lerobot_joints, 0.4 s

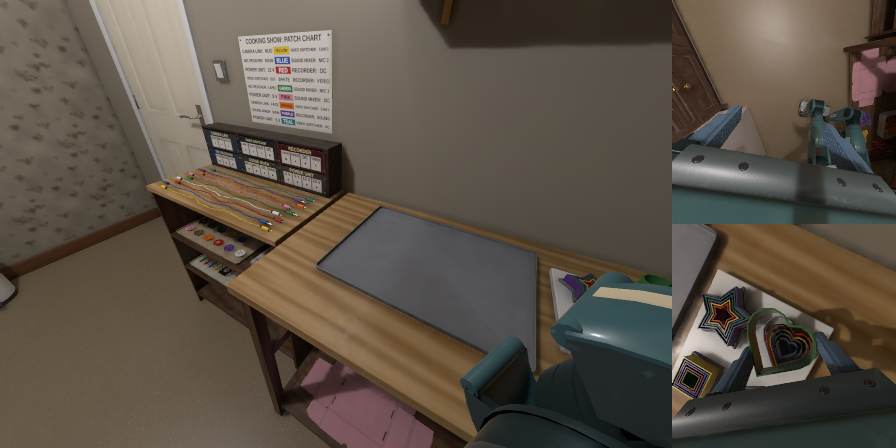R joints 103 125 -90 50 -85 80 -53, 22 -820 84, 36 -14 -92, -40 -92 -1, 81. L joints 8 113 13 105 118 -103 19, 332 434 296, 0 0 -100, 0 -100 0, 110. Torso joints 325. Base. Head -32 33. Camera 105 -47 474, 71 -44 -55, -53 -85 0
{"right_j1.pos": 103.5, "right_j2.pos": 124.9, "right_j3.pos": -90.0, "right_j4.pos": 49.5, "right_j5.pos": -84.7, "right_j6.pos": 80.1, "right_j7.pos": -53.0, "right_grip.pos": 74, "left_j1.pos": 7.7, "left_j2.pos": 112.9, "left_j3.pos": 13.0, "left_j4.pos": 104.8, "left_j5.pos": 118.1, "left_j6.pos": -103.1, "left_j7.pos": 19.2, "left_grip.pos": 100, "t1.pos": 325.4, "forward.pos": 0.0, "left.pos": 0.0, "turn_left.pos": 0.0, "pan.pos": -32.0, "tilt.pos": 33.1}

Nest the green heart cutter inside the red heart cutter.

{"right_j1.pos": 103.8, "right_j2.pos": 122.7, "right_j3.pos": -89.8, "right_j4.pos": 42.1, "right_j5.pos": -83.4, "right_j6.pos": 82.1, "right_j7.pos": -62.3, "right_grip.pos": 65, "left_j1.pos": 7.7, "left_j2.pos": 112.9, "left_j3.pos": 13.0, "left_j4.pos": 104.8, "left_j5.pos": 118.1, "left_j6.pos": -103.1, "left_j7.pos": 19.2, "left_grip.pos": 100, "t1.pos": 325.4, "forward.pos": 0.0, "left.pos": 0.1, "turn_left.pos": 0.0, "pan.pos": -32.0, "tilt.pos": 33.1}
